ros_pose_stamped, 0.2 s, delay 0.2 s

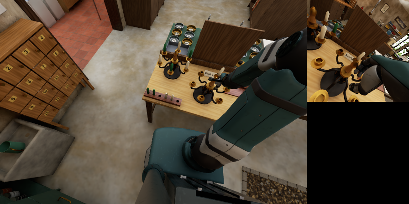R 486 -139 246, 1 2 -100, 93 -38 0, 30, tips 15 24 125, 24 69 125, 7 69 125. Base. Camera 1 184 886, 43 8 -90, 17 -98 0
pose: {position: {x: 0.4855, y: -0.1387, z: 0.2463}, orientation: {x: -0.830, y: -0.558, z: -0.012, w: 0.006}}
gripper: {position: 0.0295}
thumb: {thumb_x: 0.0152, thumb_y: 0.0244, thumb_z: 0.1246}
index: {index_x: 0.0235, index_y: 0.0689, index_z: 0.1251}
middle: {middle_x: 0.0066, middle_y: 0.0690, middle_z: 0.1252}
base: {forward: 0.0000, left: 0.0000, turn_left: 0.000}

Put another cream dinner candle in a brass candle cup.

pose: {position: {x: 0.4622, y: -0.0376, z: 0.2296}, orientation: {x: -0.760, y: -0.649, z: -0.007, w: 0.006}}
gripper: {position: 0.0289}
thumb: {thumb_x: 0.0153, thumb_y: 0.0245, thumb_z: 0.1247}
middle: {middle_x: 0.0066, middle_y: 0.0689, middle_z: 0.1252}
